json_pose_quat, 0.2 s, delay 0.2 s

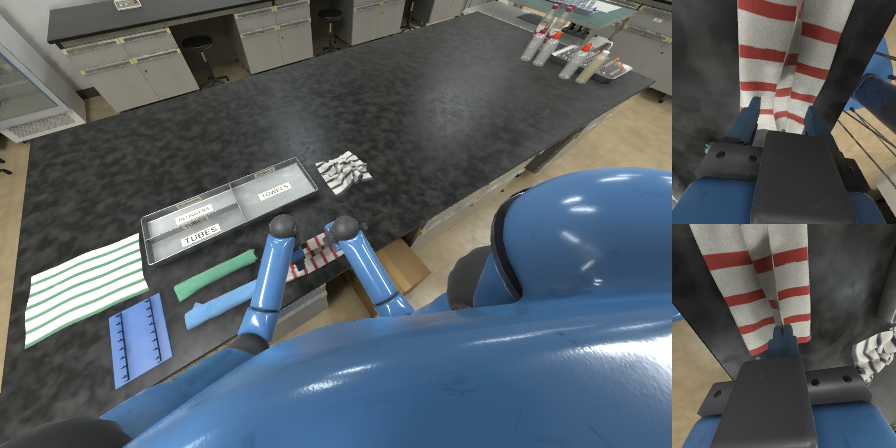R 456 -150 832, 36 6 -93, 92 15 36, 2. L 433 -5 827, -2 -1 -100, -99 -16 2, 64. Base. Head -21 59. Camera 93 -25 1590, 48 -19 -86, -36 -93 0
{"right": {"position": [0.456, -0.150, 0.832], "rotation": [0.118, 0.635, 0.750, 0.141], "gripper": 0.002}, "left": {"position": [0.433, -0.005, 0.827], "rotation": [0.009, 0.761, -0.649, -0.006], "gripper": 0.064}, "base": [0.000, 0.000, 0.000], "head": [-0.372, 1.030]}

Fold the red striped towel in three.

{"right": {"position": [0.457, -0.149, 0.835], "rotation": [0.137, 0.631, 0.746, 0.164], "gripper": 0.000}}
